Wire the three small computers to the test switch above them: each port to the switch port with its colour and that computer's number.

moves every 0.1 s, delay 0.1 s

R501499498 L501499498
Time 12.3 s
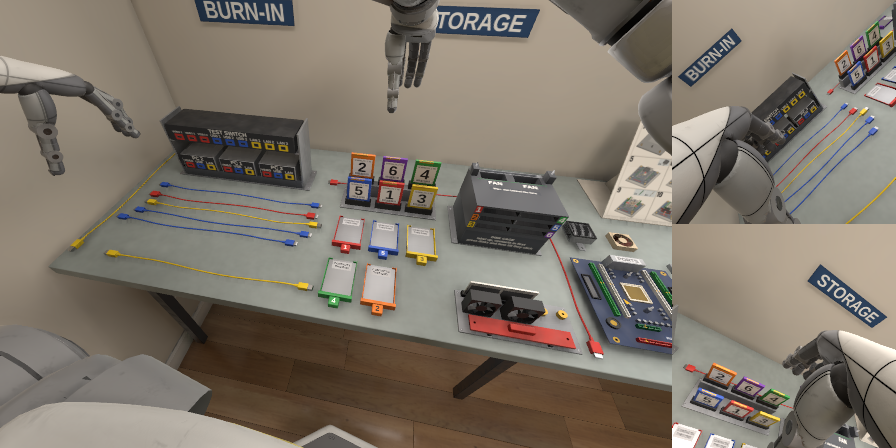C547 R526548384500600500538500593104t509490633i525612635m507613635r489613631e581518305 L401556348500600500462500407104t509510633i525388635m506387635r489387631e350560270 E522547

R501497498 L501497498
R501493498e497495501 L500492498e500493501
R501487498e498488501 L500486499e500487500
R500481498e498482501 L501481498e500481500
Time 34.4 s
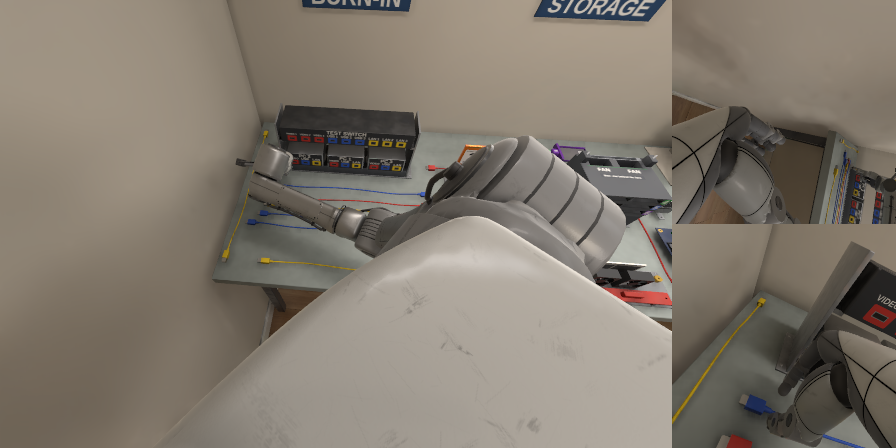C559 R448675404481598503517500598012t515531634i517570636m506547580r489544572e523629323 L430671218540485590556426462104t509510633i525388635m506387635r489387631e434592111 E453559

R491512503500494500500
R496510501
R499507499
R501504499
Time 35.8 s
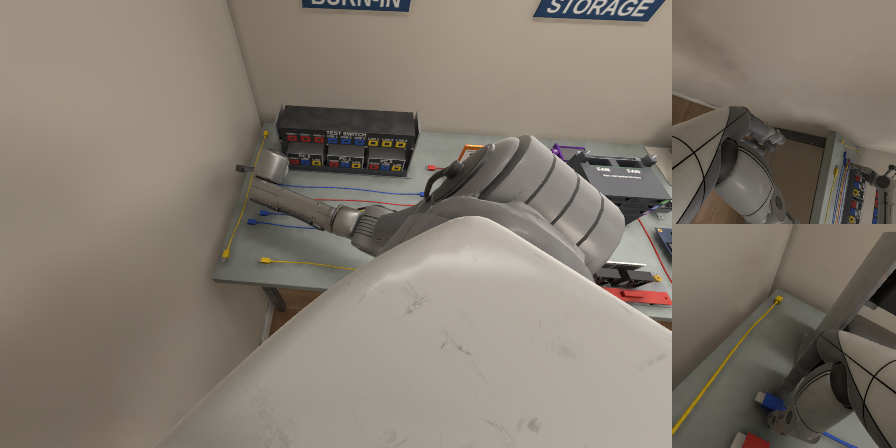C559 R444680406481598502510500599007t516533635i517564636m506547580r489544572e521628325 L430671218540484590556426462104t509510633i525388635m506387635r489387631e434592111 E453559

Rt501510497i501492497r500500499
Rt503527490i505476489m500500497r500500497
Rt506541480i508463479
Rt507546476i509461476m500500496r500500497
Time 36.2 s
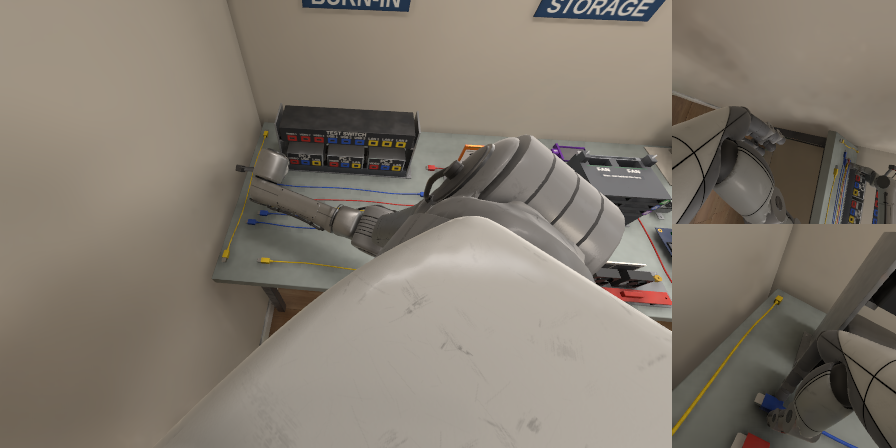C559 R444680406481598502510500599004t516534635i517561635m506547579r489544570e521628325 L430671218540484590556426462104t509510633i525388635m506387635r489387631e434592111 E453559

Rt506545476i509460476m500500497r500500497
Rt506544477m500500497r500500497
Rt506544477i509460475m500500497r500500497
Rt506543477i509459475m500500497r500501497
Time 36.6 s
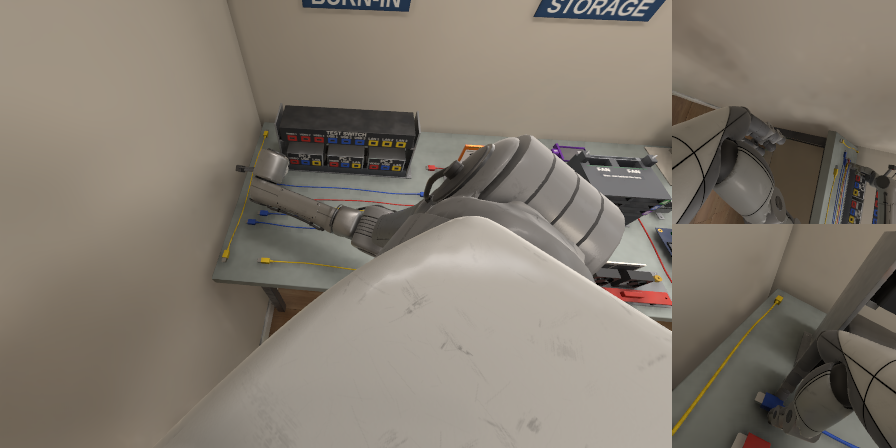C559 R444680406481598502510500599003t516536634i517562635m506547575r489544566e521628325 L430671218540485590556426462104t509510633i525388635m506387635r489387631e434592111 E453559

Rt506543477m500500497r500501497
R502500500t506543477m500500497r500501497
R503490500500502500500t506543477m500500497r500501497
R506480499500505500500t506543477m500500497
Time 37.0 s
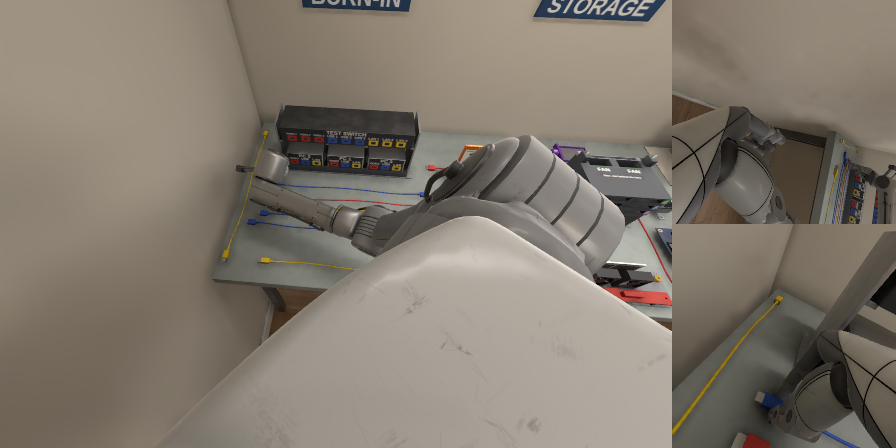C559 R445680405481598502511500599003t516536634i517562636m507548571r489545562e522628325 L430671218540485590556426462104t509510633i525388635m506387635r489387631e434592111 E453559

R516475496501510500500t504536483i507463480m500500497r500501498
R527477494501516500500t504535484i507464481m500501497r500502499
R534484492500518500500t505539481i508461477e509506489
R537491491500519500500t506542478i509458474e510506488
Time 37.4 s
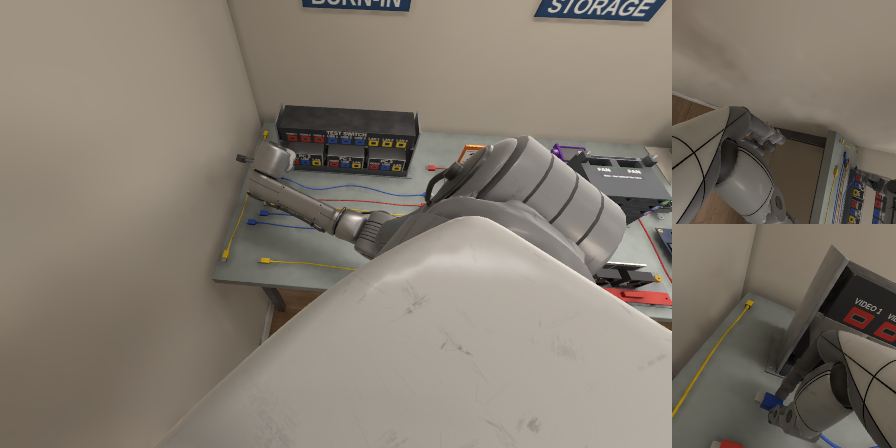C559 R453670404481598506528500596003t516536634i518563636m507548568r489547560e524630322 L430671218540485590556426462104t509510633i525388635m506387635r489387631e435592111 E453559

R538496492500519499500t506542478e509507486
R539498492499519499500t505542478e507507486
R539498491499519499500t505542478e507506486
R539497491500519499500t505542478e507505486
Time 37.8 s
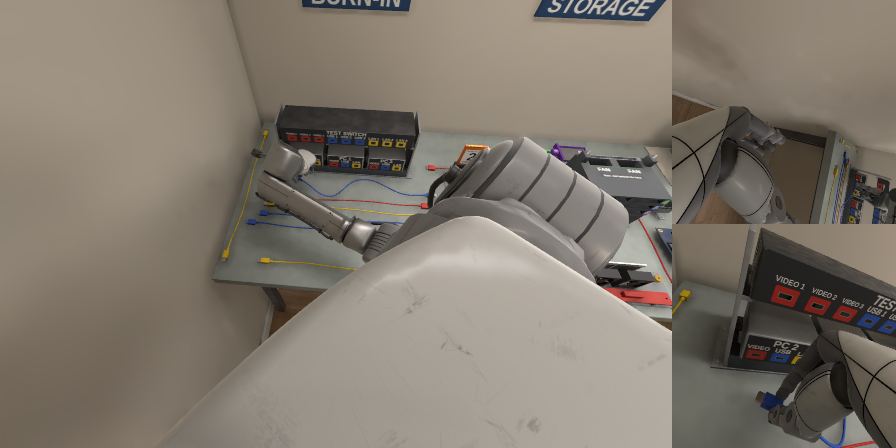C559 R469668400483598511554500584003t516537634i517563636m507549567r489547560e528633316 L430670218540485590556426462104t509510633i525388635m506387635r489387631e434592111 E453559

R539498491500519499500t505542478r500499500e506505487
R539498491500519499500t505542478e506505488
R539497492500519499500t505542478
R539498491500519499500t505542478
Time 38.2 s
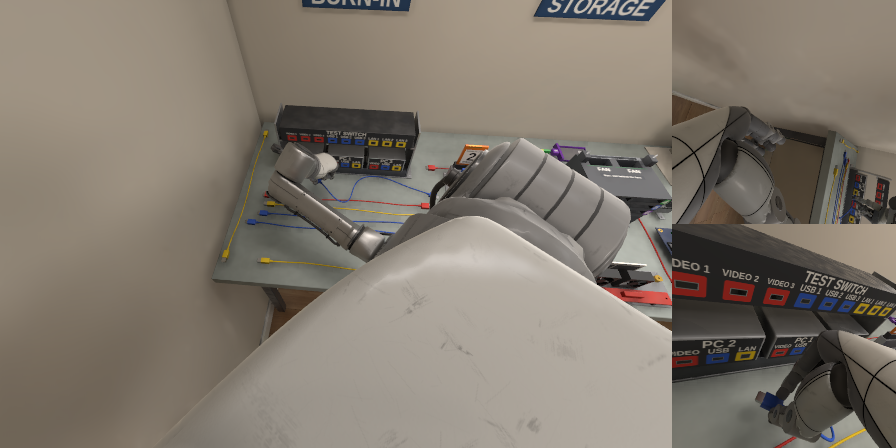C559 R486667397487598515576499565003t516537634i517563636m507549567r489546560e531635310 L430670218540485590556426462104t509510633i525388635m506387635r489387631e434592111 E453559

R538498491500519499500t505542478
R539498491499519499500t505542478
R539498492499519500500t505542478
R539498492500519499500t505542478e505501495
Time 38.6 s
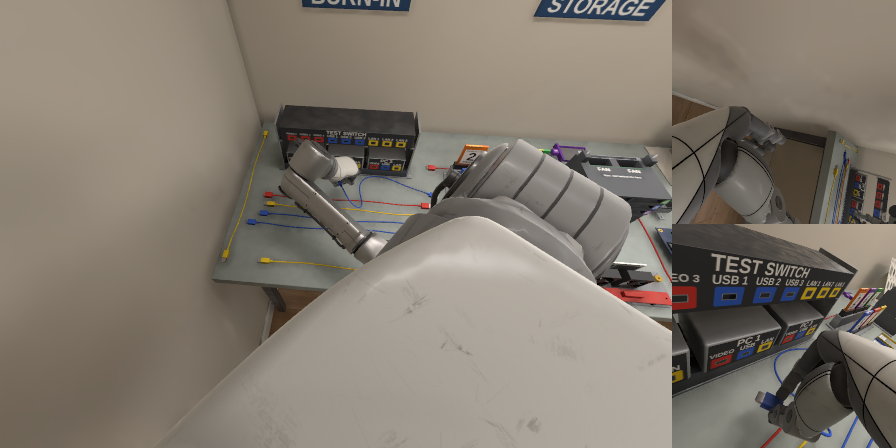C559 R503666393492598518591500541003t516537634i517563636m507549567r489546560e533637305 L430670218540485590556426462104t509510633i525388635m506387635r489387631e434592111 E453559

R539498492500519499500t505542478e506500497
R539499494500519499500t505542478
R539501498500519499500t505542478
R539503501500519499500t505542478
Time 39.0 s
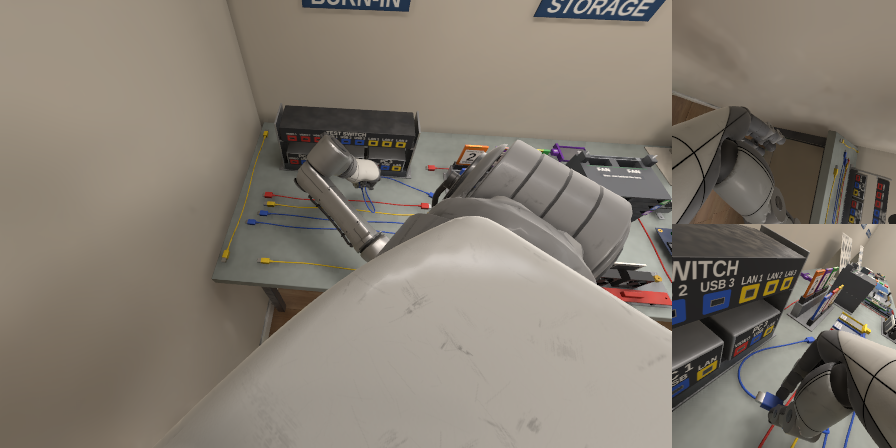C559 R520666390498598520599499514003t516537634i517563636m507549567r489546560e535638302 L430671218540485590556426462104t509510633i525388635m506387635r489387631e434592111 E453559

R535505505499517499500t505542478
R530506508499515500500t505542478
R525506509500510500500t505542478
R519506508t504538481i508460477
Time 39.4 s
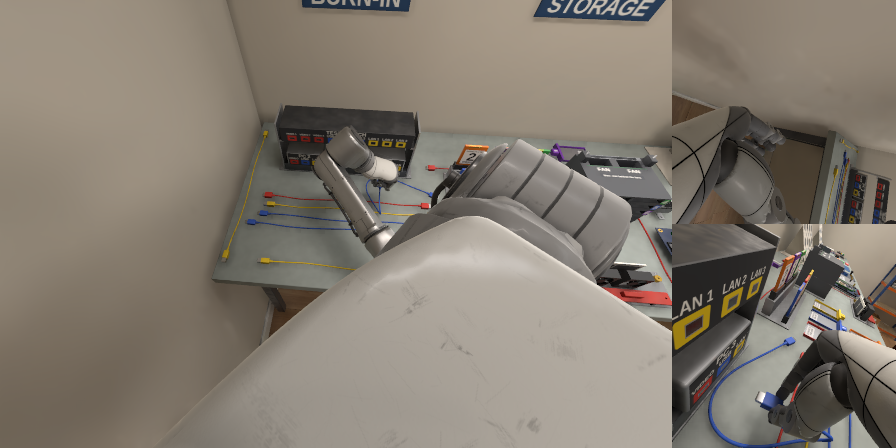C559 R534668393503598519599499489003t516537634i517563636m507549567r489546560e535637305 L430671218540485590556426462104t509510633i525388635m506387635r489387631e434592111 E453559

R510503504500501499500t503532487i507466483r500501500
R504500501t502524491i505474488m500501499r500501499
Rt501520493i504478491m500500499
Rt501521493
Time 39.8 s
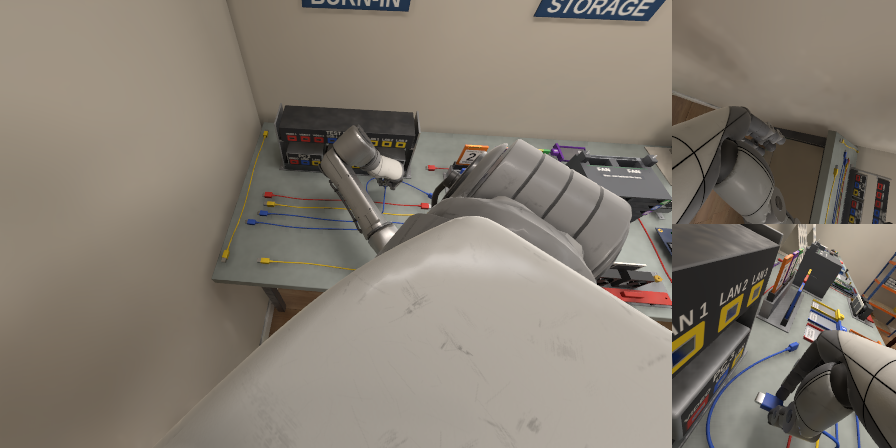C559 R538669395504598518599498487004t516536634i517562636m507549567r489547559e536636307 L430671218540485590556426462104t509510633i525388635m506387635r489387631e434592111 E453559

Rt501521493m500499501r500500501
Rt501521493i496478490
Rt503521493
hold
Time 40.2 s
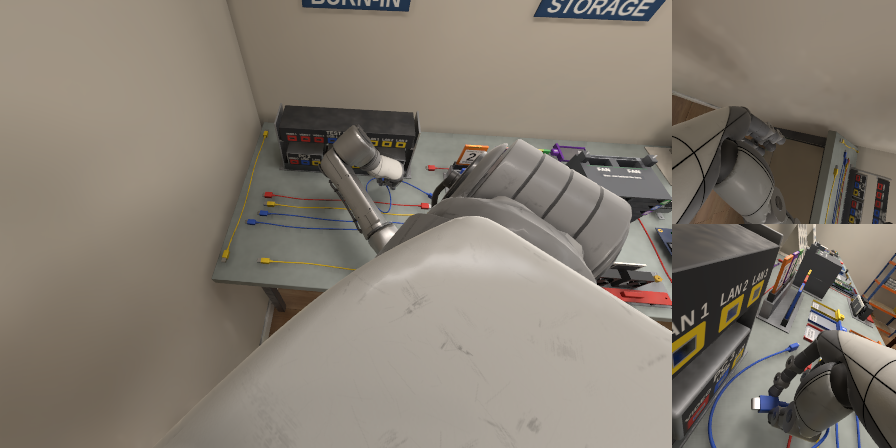C559 R538669395504598519599498487002t516536634i528561636m507548567r489547560e536636307 L430671218540485590556426462104t509510633i525388635m506387635r489387631e434592111 E453559

hold
Rt505521493i493478490
Rt506521492i493478489r500499500
Rt506522493i496477490
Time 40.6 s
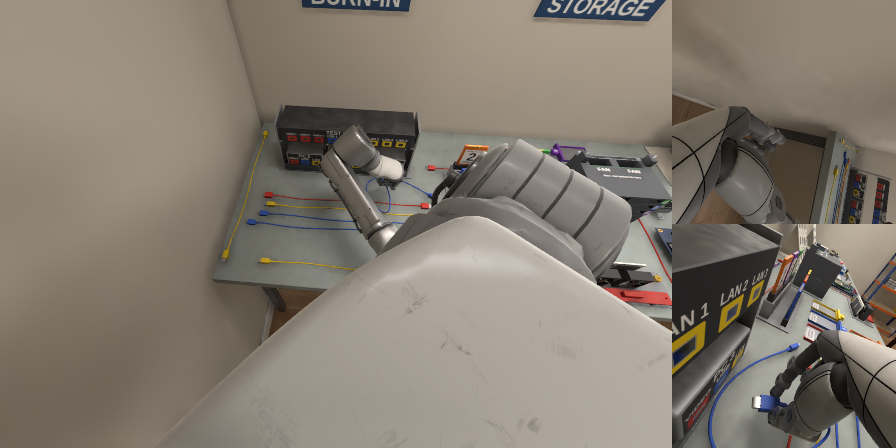C559 R538669395504598519599498487004t516535635i520562636m507548567r489547560e536636307 L430671218540485590556426462104t509510633i525388635m506387635r489387631e434592111 E453559

Rt507523492i504480492
Rt507523492
Rt507522492i500478490
Rt507522493
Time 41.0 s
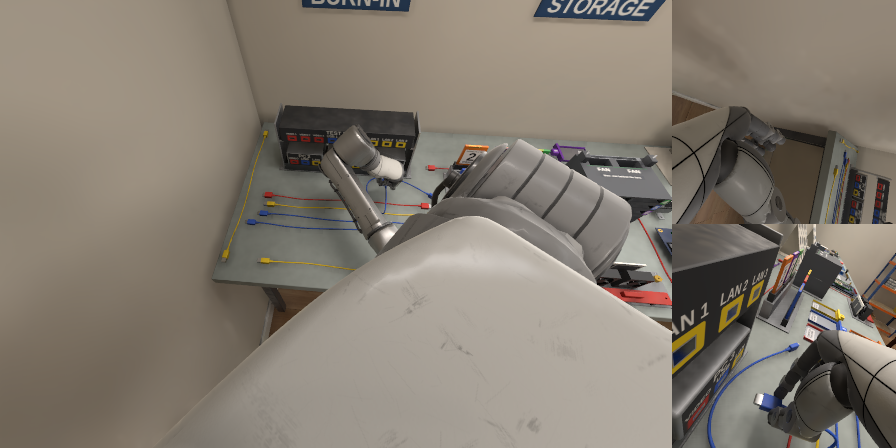C559 R538669395504598519599498487004t516535634i519562636m507548567r489546560e536636307 L430671218540485590556426462104t509510633i525388635m506387635r489387631e434592111 E453559

Rt507522492i503479491
Rt507522492
R501499501t508522492
R501499508501500500500t507522492e503498508
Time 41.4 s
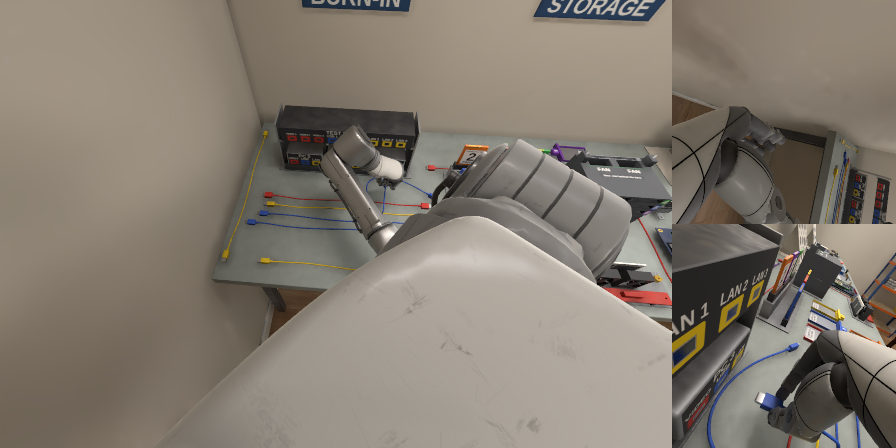C559 R538669395504598519599498487004t516535634i517562636m507548567r489546560e536636307 L430671218540485590556426462104t509510633i525388635m506387635r489387631e434592111 E453559

R502499516t507522493e502496514
R503499520t507522493e493495514
R502499519501500501500t507522492e487496512
R501499514t507524491i504477490e491497509
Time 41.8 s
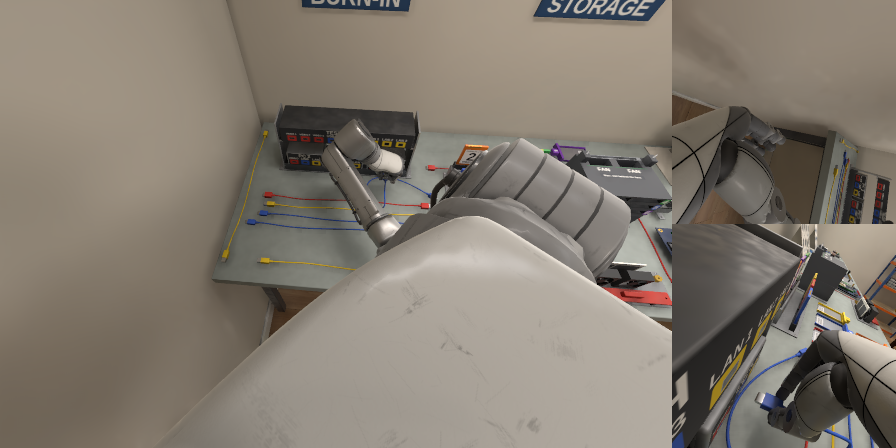C559 R538669402504598519599499487004t516535635i517562636m507548567r489546560e535635312 L430671218540485590556426462104t509510633i525388635m506387635r489387631e434592111 E453559

R502499509t508528489i506473488
R502499506t507521493i501478491
R502499503t507521493i499477490
R501500503t507521493i504479491
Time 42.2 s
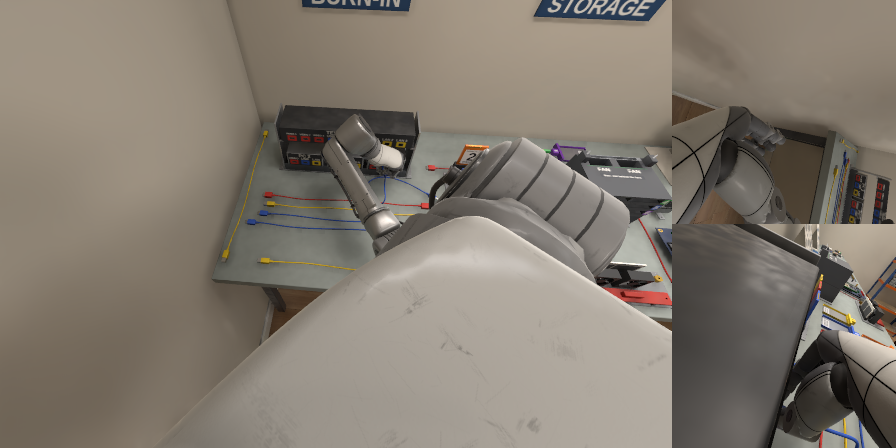C559 R539669406503598520599499488004t516536634i517563636m507548567r489546560e533633316 L430670218540485590556426462104t509510633i525388635m506387635r489387631e434592111 E453559

R501500504t508521492
R501500505t508526490i504474488
R501501506t509530488i506470486
R501501507t509534485i507467483
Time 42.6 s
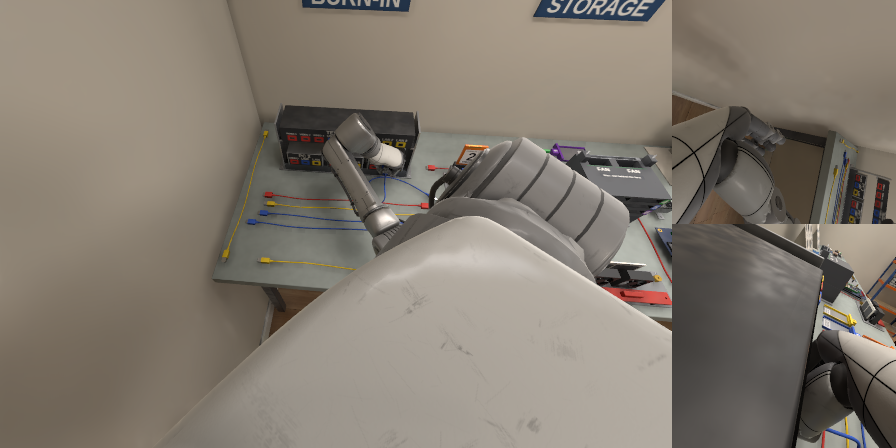C559 R539669408504598520599499487004t516536634i517562636m507548567r489546560e533633317 L430671218540484590556426462104t509510633i525388635m506387635r489387631e434592111 E453559

R501501508t509538482i508464480
R502501509t509542479i509460477
R502501509t510543478i510459475
R501501507
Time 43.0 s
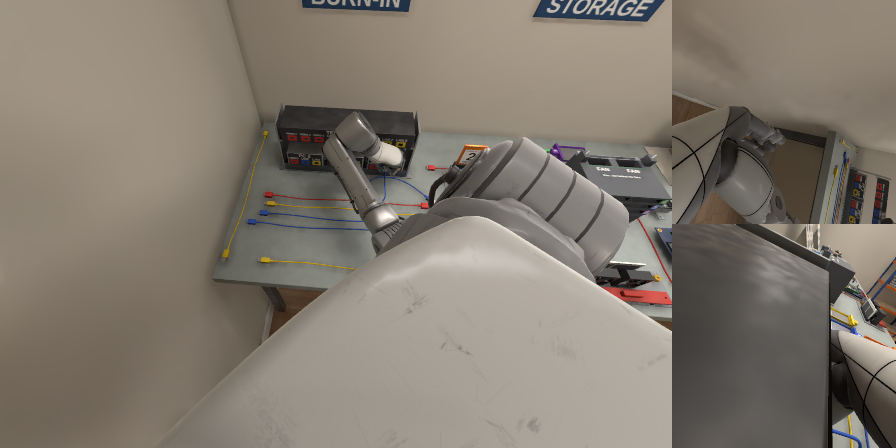C559 R539669409504598520599499487003t516536634i517562636m507548567r489546560e533632319 L430671218540484590556426462104t509510633i525388635m506387635r489387631e434592112 E453559

Rt506543477i509458474
Rt506543477
Rt506543477
Rt504533485i507467483
R501501503t501512496i502488496
R501501499t500499500i500501500
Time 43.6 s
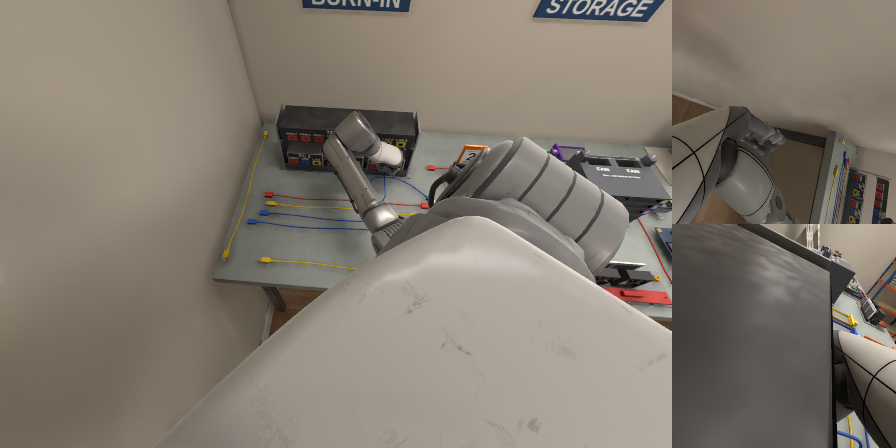C559 R539669410504598520599499487003t516537634i517563636m507548567r489546560e533632320 L430671219540484590556426462104t509510633i525388635m506387635r489387631e434592112 E453559

R501501499
R501500499i500501500
R501498498t500500499
R501496497t500498500i500502500
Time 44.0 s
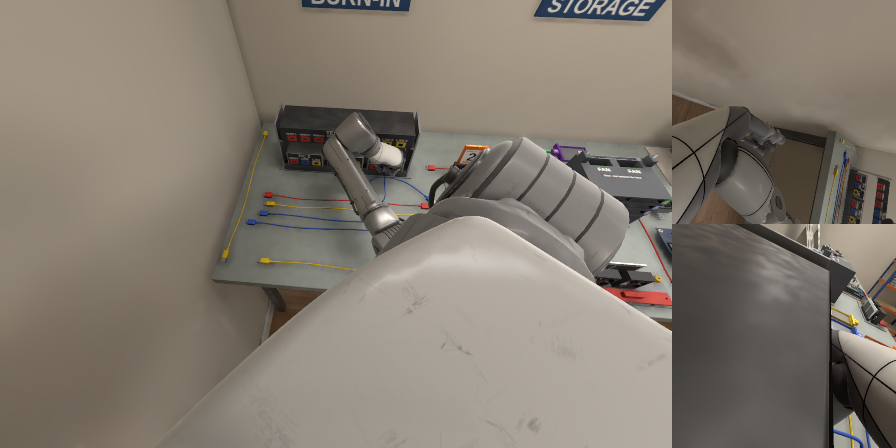C559 R539669408503598520599499488007t516534634i517565636m507548567r489546560e533633317 L430671218540485590556426462104t509510633i525388635m506387635r489387631e434592111 E453559

R501493496t499497499i499505499m500499503r500499503
R500490495m500499505r500499506e494501496
R500487493t500499500i499503500m500499509r500499507e489502494
R498486491500499500500t500498500i500503500r500499506e492502493
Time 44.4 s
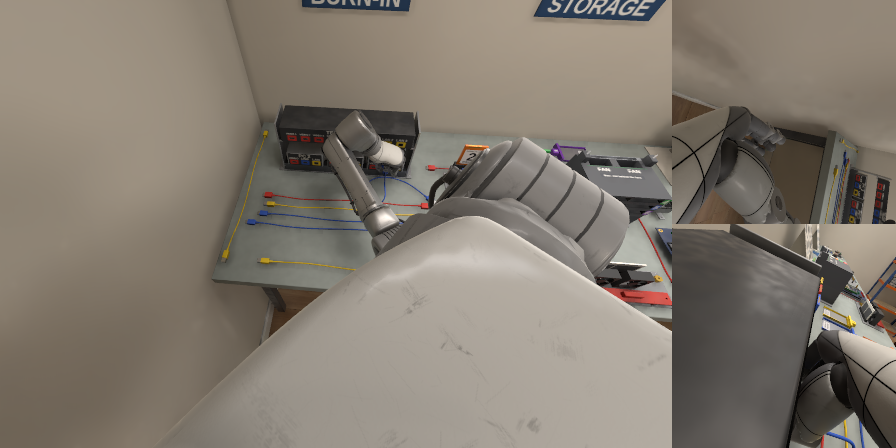C559 R539667407503598520599499488011t515531634i516569635m507547570r489545563e532633316 L430671218540485590556426462104t509510633i525388635m506387635r489387631e434592111 E453559

R488487488500496499500i500502500m500500503r500499505
R478489485500493499500t500498500m500500502r500499504
R471492486500488500500m500500502r500499502
R468494488500484501500
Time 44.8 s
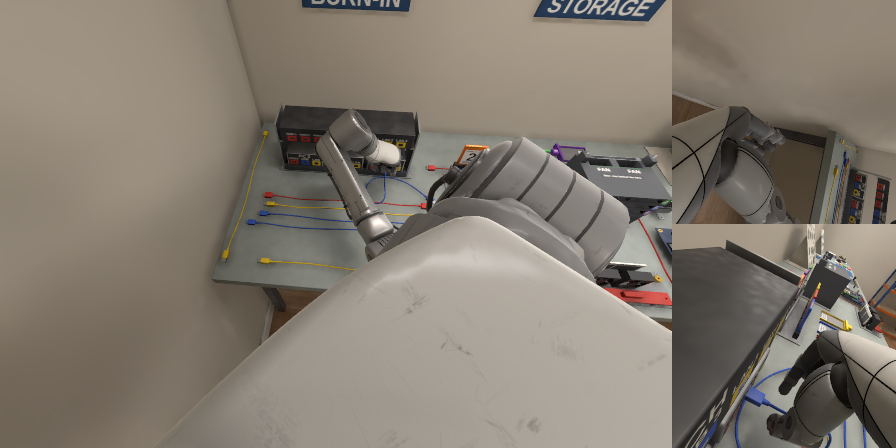C559 R533661402503598521600498493014t515529634i516572635m507547576r489544570e528635312 L430671218540485590556426462104t509510633i525388635m506387635r489387631e434592111 E453559

R467496491499482500500m500500502
R467499493499482500500m500500502
R467501495500482501500e502503492
R466502496500482501500
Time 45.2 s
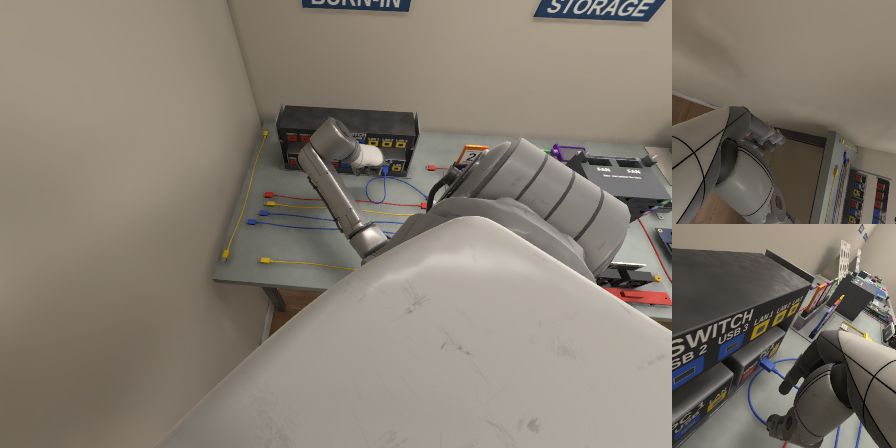C559 R518659398498598520598498520014t515529634i516572635m507546579r489543571e527636306 L430671218540485590556426462104t509510633i525388635m506387635r489387631e434593111 E453559

R466502497500482501500
R466502497500482501500
R466503497500481501500
R466502498500481501500
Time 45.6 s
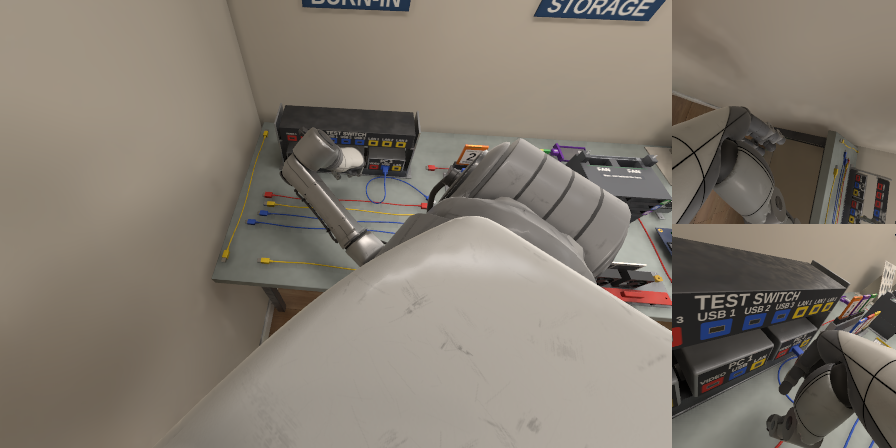C559 R502660397492598518589499546014t515529634i516572635m507546580r489543571e527637304 L430671218540485590556426462104t509510633i525388635m506387635r489387631e434592111 E453559

R467502498500482501500
R467502498500482501500e503499504
R466502498500482501500e511498512
R466502498500482501500e515496518
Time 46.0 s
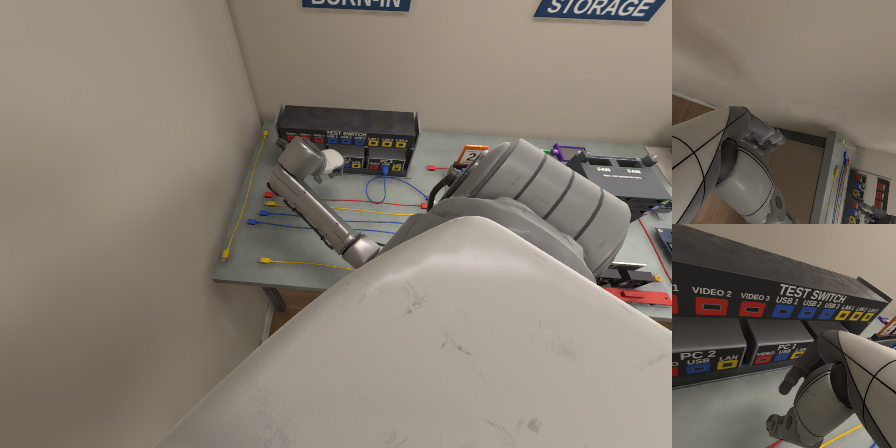C559 R487662396487598515573499569014t515529634i516572635m507546580r489543571e527637304 L430671218540485590556426462104t509510633i525388635m506387635r489387631e434592111 E453559

R467502498500482501500e510496516
R467503498499482501500e502496511
R466503498499482501500
R466502498500482501500
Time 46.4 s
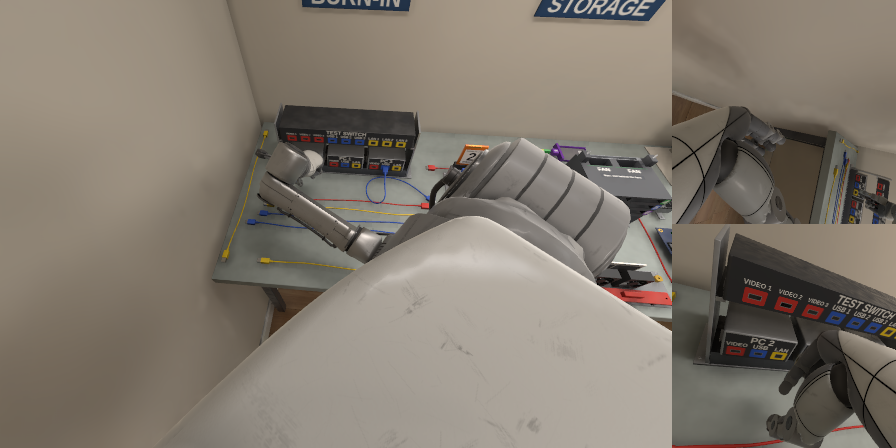C559 R471663394484598511551499586014t515529634i516572635m507546580r489543571e530635310 L430671218540485590556426462104t509510633i525388635m506387635r489387631e434592111 E453559

R466503498500481501500
R467506499500482501500
R470510499500482501500
R475515499500483500500
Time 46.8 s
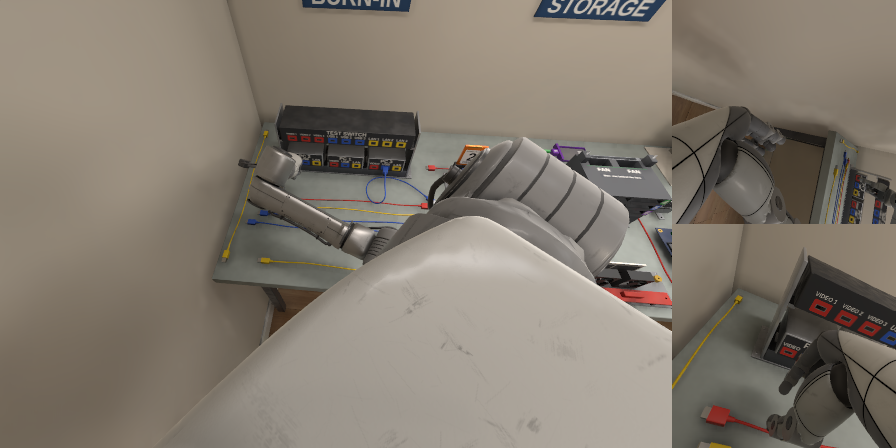C559 R455665393482598505526500597014t515529634i516572635m507546580r489543571e528634314 L430671218540485590556426462104t509510633i525388635m506387635r489387631e434592111 E453559

R485519500500489501500
R494520500500495501500e503499503
R500513500500498501500e504500502
hold
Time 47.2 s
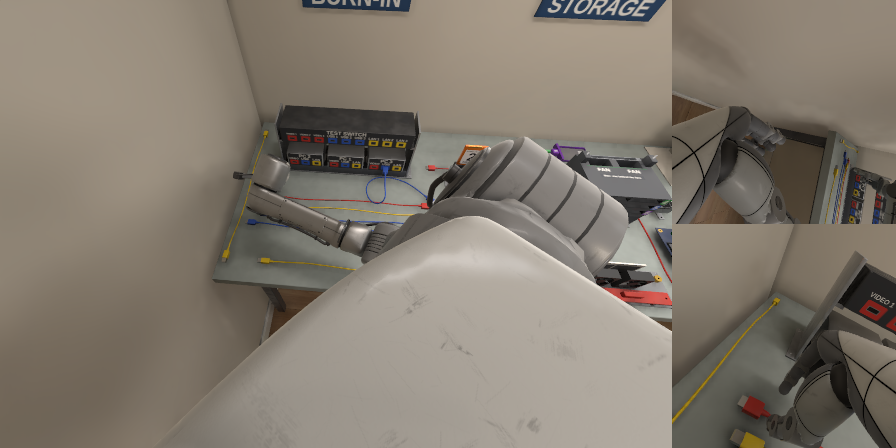C559 R447673393481598502508500600014t515529634i516572635m507546580r489543571e527633316 L430671218540485590556426462104t509510633i525388635m506387635r489387631e435592111 E453559

hold
hold
R494505502500501500500
R488510503
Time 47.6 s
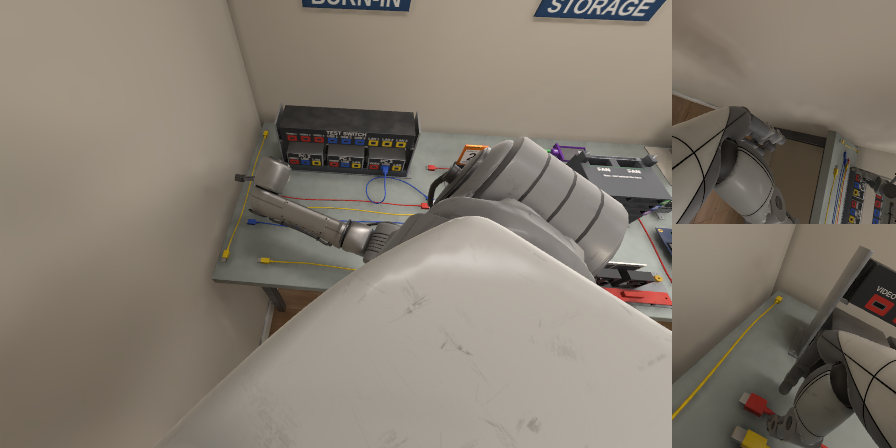C559 R447674393481598502507500600014t515529634i516572635m507546580r489543571e528633316 L430671218540485590556426462104t509510633i525388635m506387635r489387631e434592111 E453559

R490511502500501500500
R497511500
R500507499
R501503499
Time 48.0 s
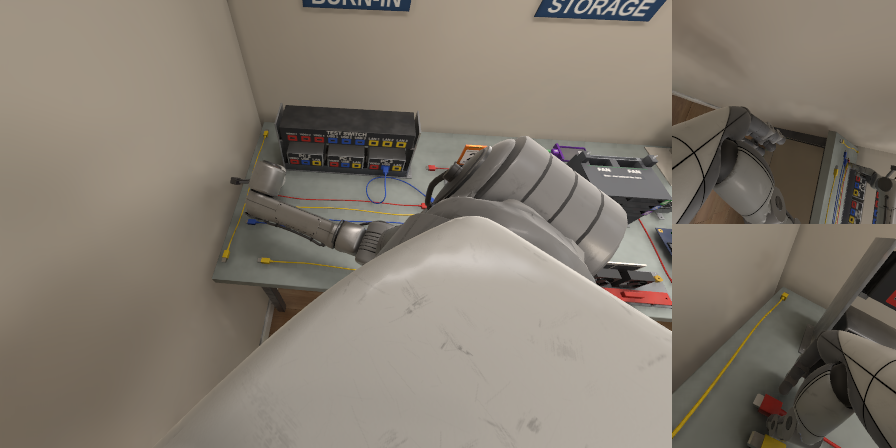C559 R443679394481598502509500600014t515529634i516572635m507547580r489543571e524632317 L430671218540485590556426462104t509510633i525388635m506387635r489387631e435592111 E453559

R501501500
hold
Rt500500501
Ri500499500
Rt500503500i500496500
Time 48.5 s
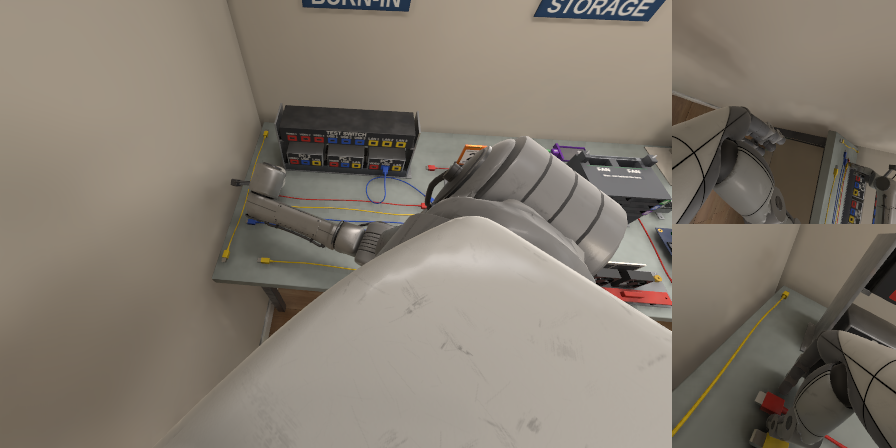C559 R443680394481598502509500600014t515529634i516572635m507547580r489543571e523632317 L430671218540485590556426462104t509510633i525388635m506387635r489387631e434592111 E453559

Rt501505500
Ri500495500
Rt501505500i500495500
Rt501506500i500495500
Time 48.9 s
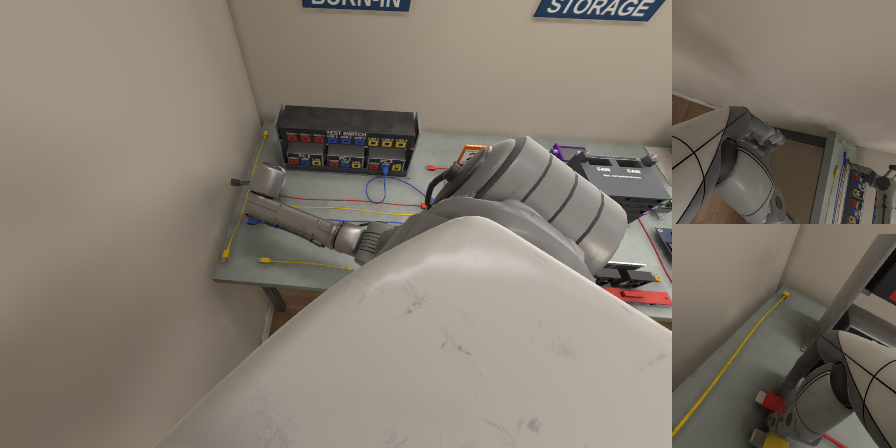C559 R443680394481598502509500600010t515531635i517568635m507547580r489543571e523632317 L430671218540484590556426462104t509510633i525388635m506387635r489387631e434592111 E453559

Rt501506500i501495500
Rt501510497i501492497
R502502501t503526490i504477490m500500498r500500498
Rt505540481i507464480m500500496r500500497
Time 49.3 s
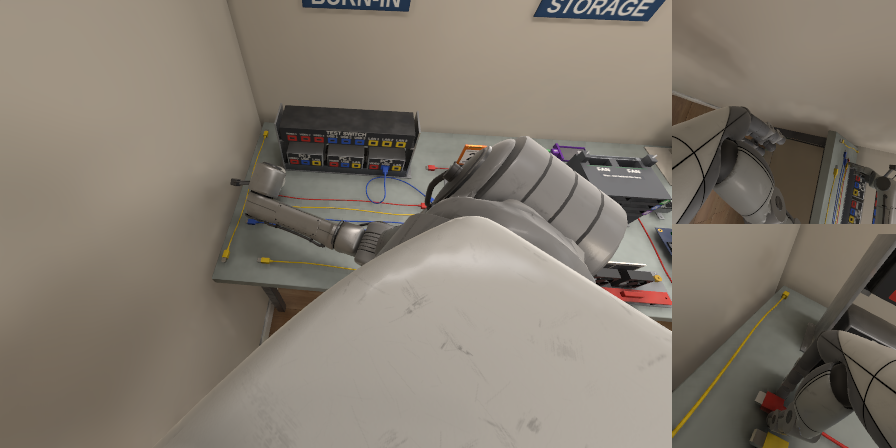C559 R443680394481598502509500600007t516533635i517564635m507547580r489543571e523632317 L430671218540484590556426462104t509510633i525388635m506387635r489387631e434592111 E453559

Rt506544478i509461478r500500497
Rt506543478i509461477m500500497r500500497
Rt505543478m500500497r500500497
Rt505542479m500500497r500500497
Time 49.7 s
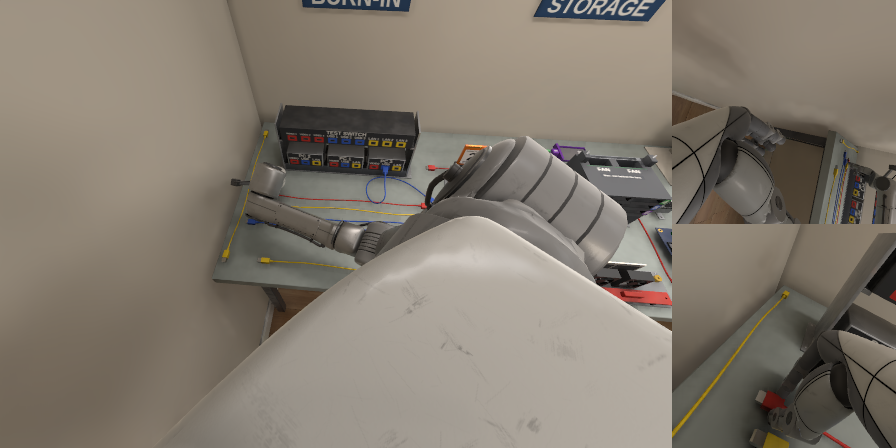C559 R443680394481598502509500600004t516535634i517564635m507547575r489544567e523632317 L430671218540484590556426462104t509510633i525388635m506387635r489387631e434592111 E453559

Rt505542479m500500497r500501497
R502499500t505542479m500500497r500501497
R503490500500502500500t505542479m500500497r500501497
R505479500500505500500t505539481i508463479m500500497r500501497
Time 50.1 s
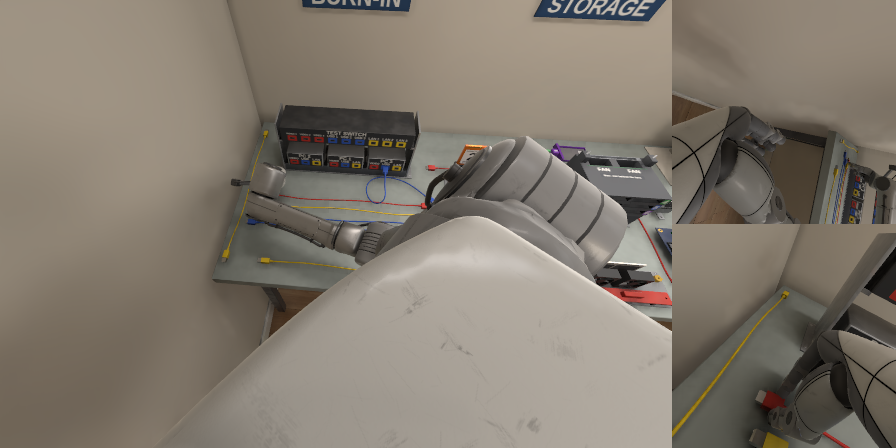C559 R443680394481598502509500600005t516535634i517564635m507547572r489544563e523632317 L430671218540485590556426462104t509510633i525388635m506387635r489387631e434592111 E453559

R514476499500511500500t503532486i506469485m500500497
R524478498500516500500t502524491i504477490m500500497r500501498
R530484497500518500500t503527490i505475489m500501498r500501499e504504491
R534491497500518500500t503531487i506471486r500501499e511502496
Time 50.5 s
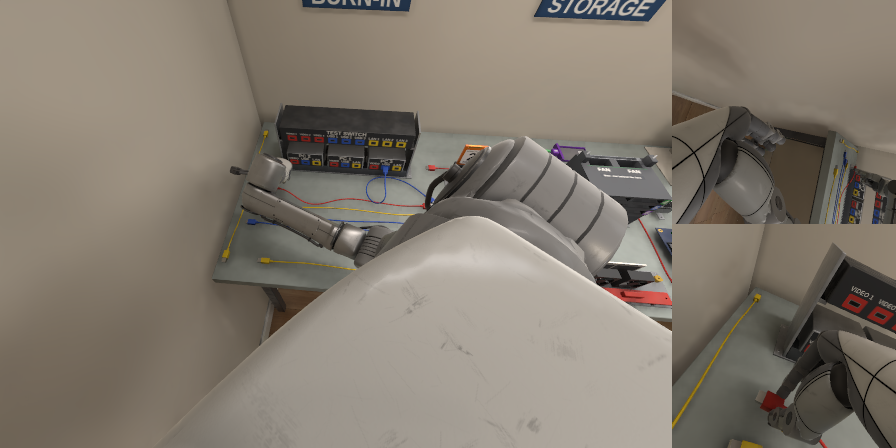C559 R450670393481598505527500596005t516534634i517564635m507547568r489546560e523633314 L430671218540484590556426462104t509510633i525388635m506387635r489387631e435592111 E453559

R536496498500518499500t504535484i507467483m500501500e515501500
R536498498500519499500t505539481i508463480e511502497
R536498498500519499500t505542479i508460477e506503492
R536497497500519499500t505542479r500500501e504503491
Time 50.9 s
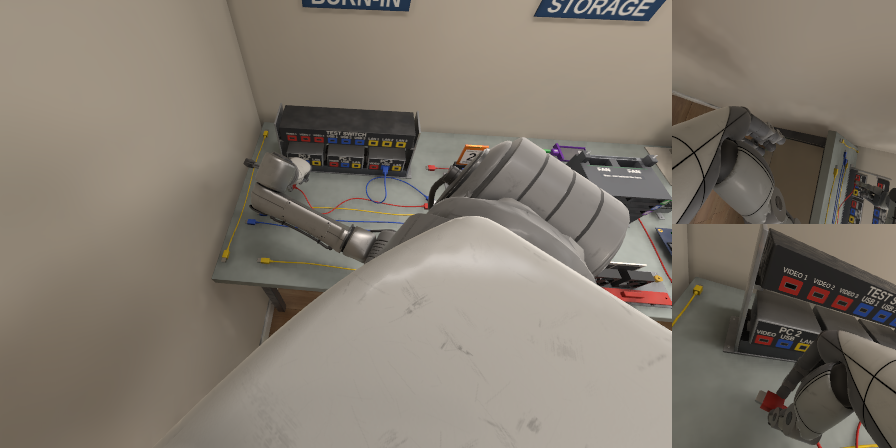C559 R465668392483598511553500585005t516535634i517564635m507548567r489546559e528635312 L430671218540485590556426462104t509510633i525388635m506387635r489387631e434592111 E453559

R535497497500518499500t505542479
R535498497500518499500t505541479i508460476
R536498497500519499500t505541479
R536498498500519499500t505541479
